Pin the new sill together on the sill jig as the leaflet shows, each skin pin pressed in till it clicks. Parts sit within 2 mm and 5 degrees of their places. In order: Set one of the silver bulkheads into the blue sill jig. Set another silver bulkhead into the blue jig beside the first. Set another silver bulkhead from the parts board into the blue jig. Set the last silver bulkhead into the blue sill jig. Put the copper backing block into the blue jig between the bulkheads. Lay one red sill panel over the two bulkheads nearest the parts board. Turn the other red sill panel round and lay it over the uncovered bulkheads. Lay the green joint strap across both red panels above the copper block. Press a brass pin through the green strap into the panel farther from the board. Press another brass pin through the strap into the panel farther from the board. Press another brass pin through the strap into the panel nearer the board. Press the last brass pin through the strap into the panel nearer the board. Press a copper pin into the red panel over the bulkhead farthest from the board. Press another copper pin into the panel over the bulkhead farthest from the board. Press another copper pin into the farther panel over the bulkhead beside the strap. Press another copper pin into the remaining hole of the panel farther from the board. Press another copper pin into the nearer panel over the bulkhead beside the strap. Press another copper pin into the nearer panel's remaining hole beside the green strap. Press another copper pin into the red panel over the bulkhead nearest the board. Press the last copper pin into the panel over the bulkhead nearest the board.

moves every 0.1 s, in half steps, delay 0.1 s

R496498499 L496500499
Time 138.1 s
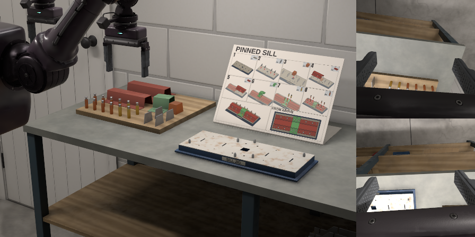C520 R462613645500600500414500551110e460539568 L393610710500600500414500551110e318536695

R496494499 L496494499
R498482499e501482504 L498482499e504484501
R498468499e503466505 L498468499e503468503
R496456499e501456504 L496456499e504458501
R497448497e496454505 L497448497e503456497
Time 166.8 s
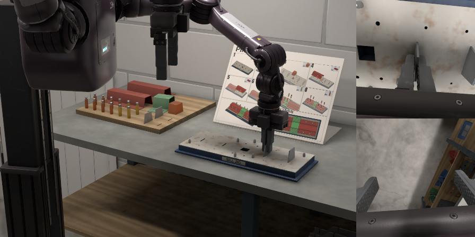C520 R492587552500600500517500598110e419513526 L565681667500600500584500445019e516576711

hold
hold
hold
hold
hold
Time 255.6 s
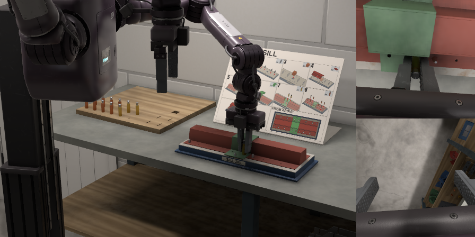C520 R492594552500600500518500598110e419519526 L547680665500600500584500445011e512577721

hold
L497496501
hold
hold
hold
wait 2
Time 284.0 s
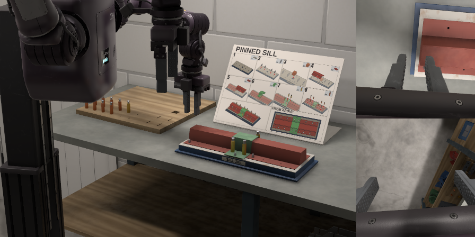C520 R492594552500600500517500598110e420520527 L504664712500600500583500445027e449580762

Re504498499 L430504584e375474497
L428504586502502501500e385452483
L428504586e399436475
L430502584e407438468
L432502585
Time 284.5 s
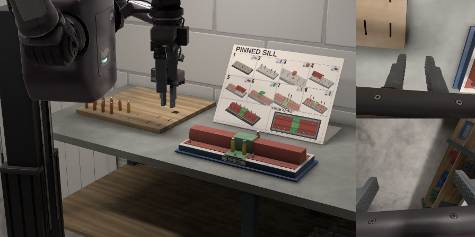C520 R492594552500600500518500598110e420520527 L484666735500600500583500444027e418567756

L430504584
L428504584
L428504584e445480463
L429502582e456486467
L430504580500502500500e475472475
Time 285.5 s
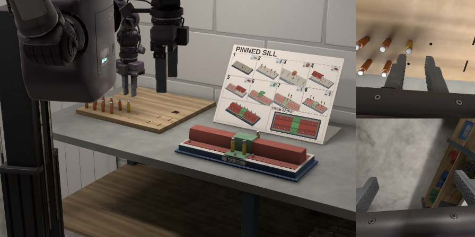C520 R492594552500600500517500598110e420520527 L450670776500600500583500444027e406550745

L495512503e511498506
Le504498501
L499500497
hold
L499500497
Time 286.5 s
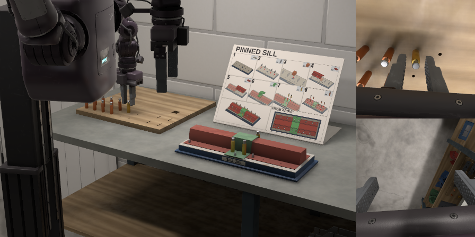C520 R492594552500600500517500598110e420520527 L450681777500600500583500444027e410554749

L498518499
hold
L497500497
L499498497501500498473
hold
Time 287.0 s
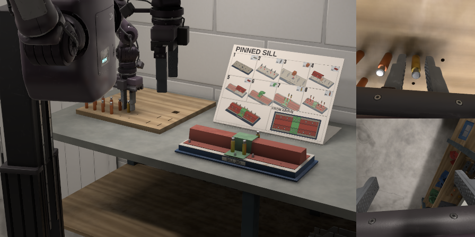C520 R492594552500600500517500598110e420520527 L450684777500600500583500444027e411555750

hold
hold
hold
hold
hold
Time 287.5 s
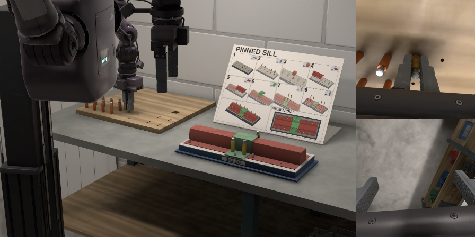C520 R492594552500600500517500598110e420520527 L450684777500600500583500444011e411555750

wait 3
L497498497
hold
hold
L499484497
L499470496e487490489
L505458491
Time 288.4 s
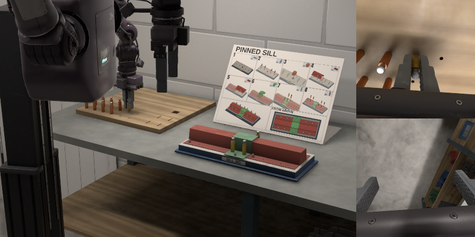C520 R492594553500600500517500598110e420520527 L450681776500600500583500444011e409554749

L514454482
L538464462
L562476445
L574484434e522512516
L577490431e530522523
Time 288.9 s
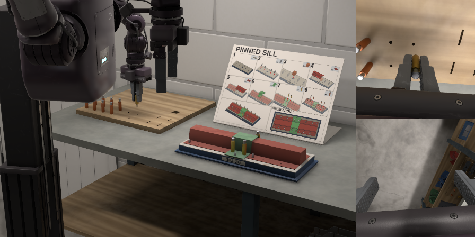C520 R492594552500600500517500598110e420520527 L463672765500600500583500444011e411552749

L578494429e541526528
L579496427e553530532
L579498427500498500500e561534533
L579498427e570538531
L579496427e579542528
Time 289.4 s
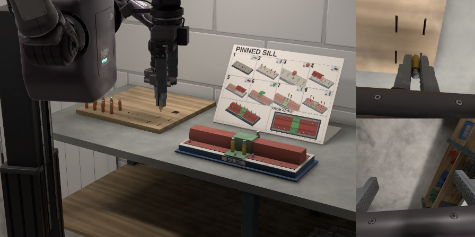C520 R492594552500600500518500598110e420520527 L486672746500600500583500444011e426560758

L578496429e585542524
L578496429e587544518
L578496429
L580496429
L579496427
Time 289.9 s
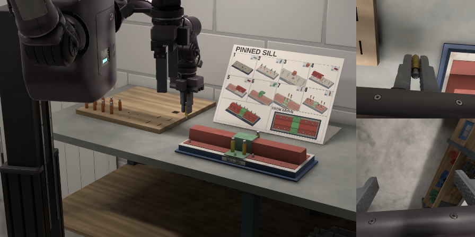C520 R492594552500600500517500598110e420520527 L509671727500600500583500444011e451573762

L579496427
L578496429501498498500
L578496429
L579496427
L577498426e595520447
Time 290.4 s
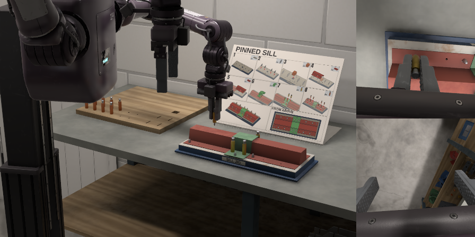C520 R492594552500600500517500598110e420520527 L532670707500600500584500445011e479584754

L574502429e591504441
L567504438e578492443
L555508448e564490447
L540510462e548486457
L525512476e534488467
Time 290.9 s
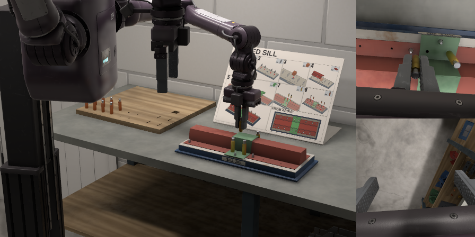C520 R492594552500600500518500598110e420520527 L549673691500600501584500445011e498582740

L514512488
L504512495498500499500
L498508499
hold
hold
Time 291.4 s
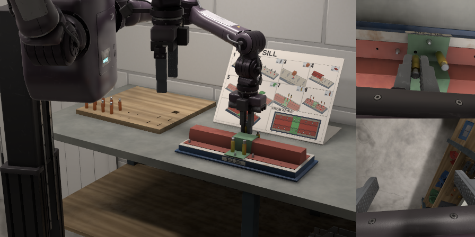C520 R492594552500600500517500598110e420520527 L552675690501600500584500445011e500582738

hold
L497502501
L499506502
L499510502
L498510499
L498512499
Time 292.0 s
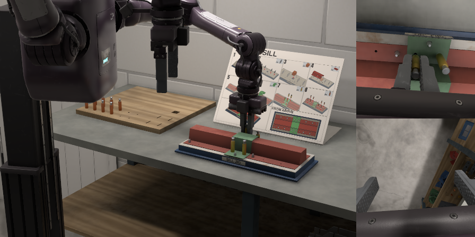C520 R492594552500600500517500598110e420520527 L552677690500600500584500445011e501583737

L498514499
L498518499
L498524499
L498524499
L497526501
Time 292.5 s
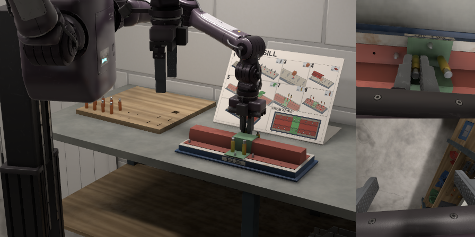C520 R492594552500600500517500598110e420520527 L552679690501600500584500445011e501584736

L497526501
hold
L497512501
L497506501
L498500499
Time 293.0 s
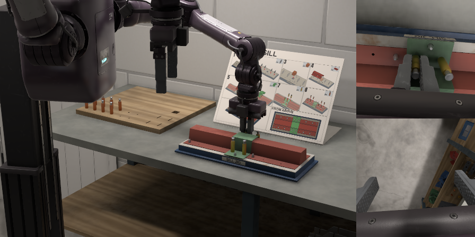C520 R492594552500600500518500598110e420520527 L552680690500600500584500445011e501585736

L498496499
hold
hold
L498496499500500500516
hold
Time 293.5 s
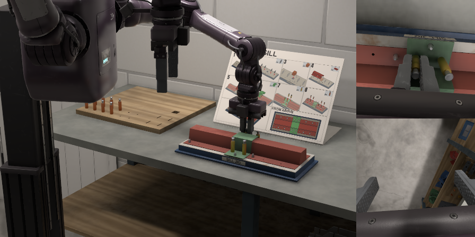C520 R492594552500600500518500598110e420520527 L552680690500600500584500445011e501585736

hold
hold
hold
hold
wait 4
L497498501
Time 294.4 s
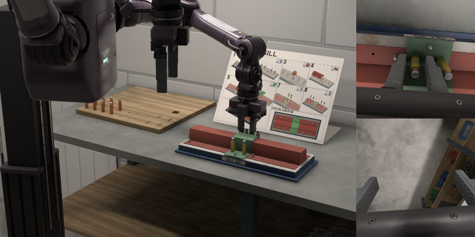C520 R492594552500600500517500598110e420520527 L552680690500600500584500445027e501584737

hold
L497498501
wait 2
L498476499
L497452501
L493432502e498462508
L485426508e491448514
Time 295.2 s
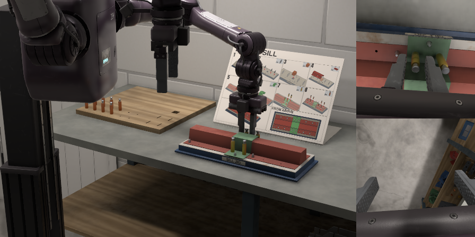C520 R492594552500600500517500598110e420520527 L551673690500600500584500445027e500580738

L465442522e475462525
L446468537
L428486552
L417496561
L412500564
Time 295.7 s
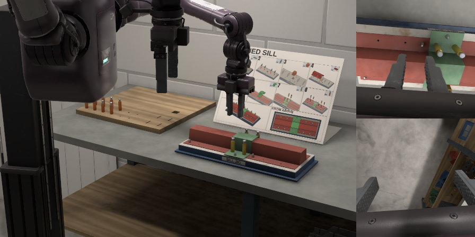C520 R492594552500600500517500598110e420520526 L538662700500600500584500445027e484575751

L410502563
L410502561
L410500561
L410500561
L410502561
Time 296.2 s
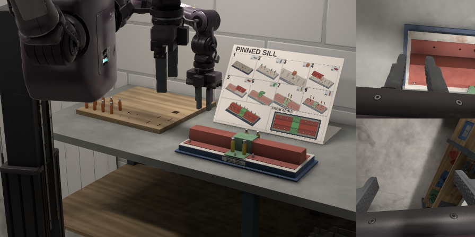C520 R492594552500600500517500598110e420520527 L513663717500600500584500445027e454577761

Re504500501 L410502561500502500500e383486504
L410500561e385460492
L410500563e393440480
L412500564e399438469
L412498562e402452459
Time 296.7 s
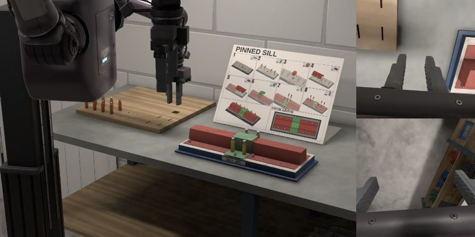C520 R492594552500600500517500598110e420520527 L488663734500600500583500444027e421566757

L410500561e404464452
L410502563e410472447
L415500561e429474447
L430500547e447480457
L449500534e469484471
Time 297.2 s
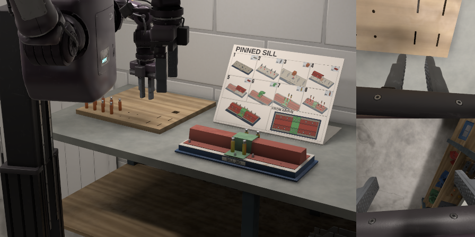C520 R492594552500600500517500598110e420520527 L465664751501600500583499444027e399558743

L459500529e507436479
L459500529e549390485
L454500531e578378486
L446500537500502500500e581400484
L440500541e564434485
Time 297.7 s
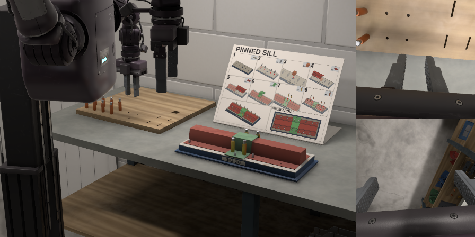C520 R492594552500600500517500598110e420520527 L452664759500600500583500444027e412533739

L434502546e551460492
L427504550e550474502
L440518541e547494517
L462534527e541516530
L479538512e526524530
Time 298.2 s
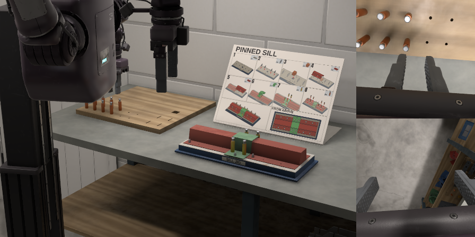C520 R492594552500600500517500598110e420520527 L436667771500600499583500444027e426529742

L492530504502500501500
L498518499
hold
hold
hold
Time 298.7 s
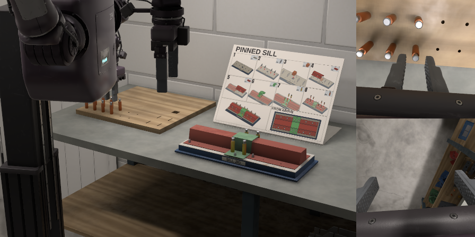C520 R492594552500600500517500598110e420520527 L434673772500600500583500444027e427532745

L498498499
hold
L498504499
L498516499
L498530499
L498542499
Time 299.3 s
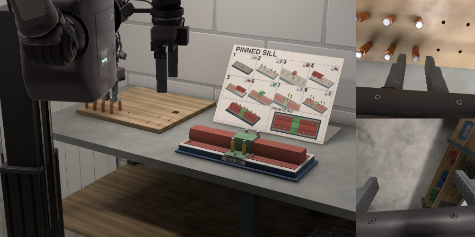C520 R492594552500600500517500598110e420520527 L434675772500600500583500444027e428535747

L498542499
L498530499
L497516497
hold
L499500497
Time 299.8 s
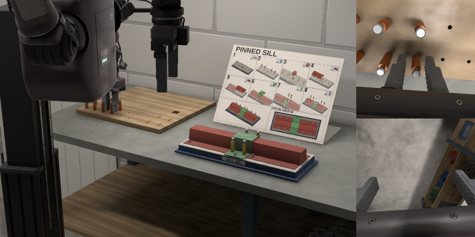C520 R492594553500600500517500598110e420520527 L434684772500600500583500444027e429541751

L498498499500500500473
hold
hold
hold
hold
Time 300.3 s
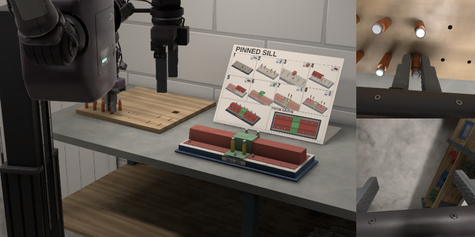C520 R492594552500600500517500598110e420520527 L434684772500600500583500444011e429541751

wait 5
L499498497
hold
hold
L499484497
L499468497
L502454494
L509446486
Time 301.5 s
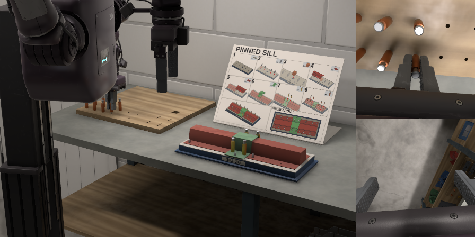C520 R492594553500600500517500598110e420520527 L434679772500600500583500444011e428536748

L532450466e490458467
L553460446
L568472434
L574482429
L576490428
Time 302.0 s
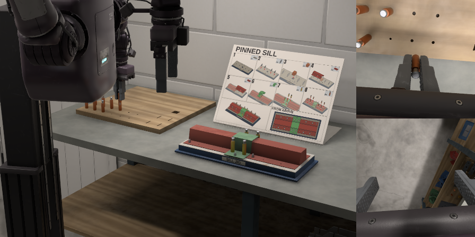C520 R492594552500600500518500598110e420520527 L448668760500600500583500444011e429527742

L576494428
L576496428
L576496428
L577496426e524536531
L577496426e530546537
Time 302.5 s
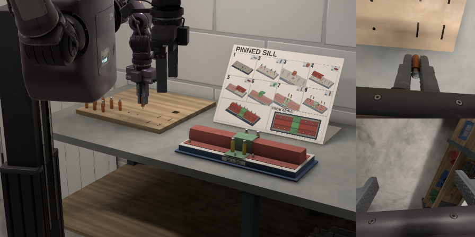C520 R492594552500600500517500598110e420520527 L470667740499600500583501444011e435533747

L577496426
L577496426501498498500
L576496428
L576496428
L577496426
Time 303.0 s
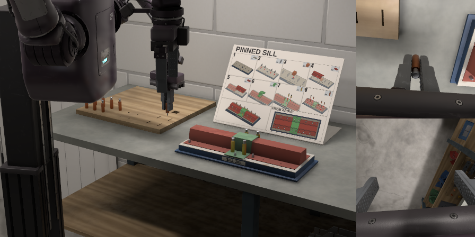C520 R492594552500600500517500598110e420520527 L492666720500600500583500444011e450553758

L571494431
L549494453
L526498473500500500500
L514498482
L514498483
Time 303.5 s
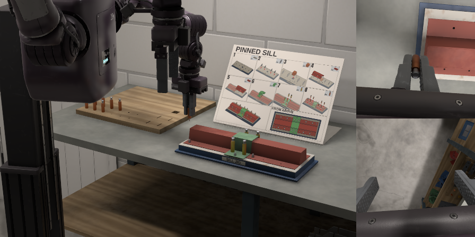C520 R492594552500600500517500598110e420520527 L507665707500600500583500444011e462576760

L514498483
L516500484e523534493
L516500482e526524492
L516498482500498500500e528510492
L517498480e532500492
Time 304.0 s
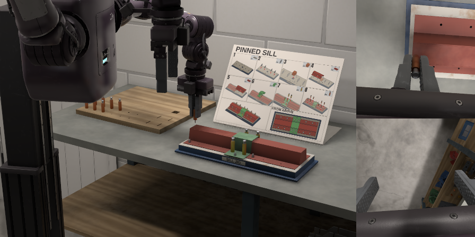C520 R492594552500600500517500598110e420520527 L512665702500600500583500445011e468583758

L526496473e545500483
L537494466e556502476
L542496461e560502471
L549496453e567500463
L562496440e580498448
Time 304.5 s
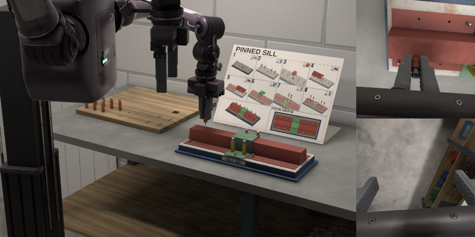C520 R492594552500600500517500598110e420520527 L522665694500600500584501445011e483583751

L572494429e589488434
L575494426e584474429
L577494426e578462422
L577494426e570460414
L574494428e562456407
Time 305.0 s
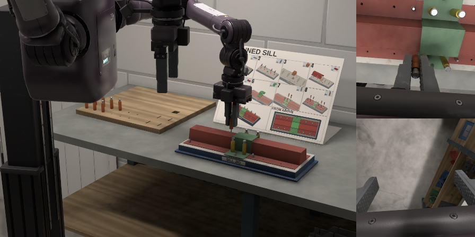C520 R492594552500600500518500598110e420520527 L543664675500600501584501445011e506575731

L574496428e554458400
L576500430e547476395
L576508430
L567520436
L555532448
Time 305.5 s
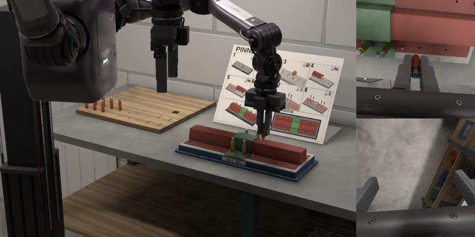C520 R492594552500600500518500598110e420520527 L565665655500600501584501445011e518571704

L539536464
L519536481
L506530494
L502520501
L497514503
